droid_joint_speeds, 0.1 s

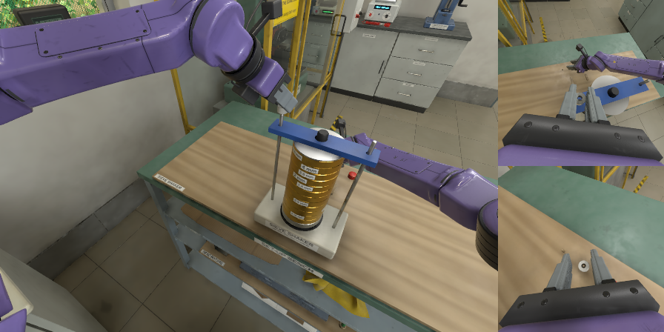R joints 97 22 60 58 92 31 7, 770 -130 903, 65 28 -71, 41 -91 0, 37. L joints 137 34 71 96 103 60 -2, 552 16 1216, 49 -51 -70, -72 -69 0, 20. Torso joints 713. Base. Camera 131 15 1434, 71 12 -69, 17 -99 0

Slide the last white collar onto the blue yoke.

[-0.04, -0.02, -0.02, -0.01, -0.03, -0.06, 0.07, 0.61, -0.04, 0.05, -0.04, 0.13, -0.06, -0.12, 0.10, 1.00, 0.000, 0.000, 0.000, 0.00]
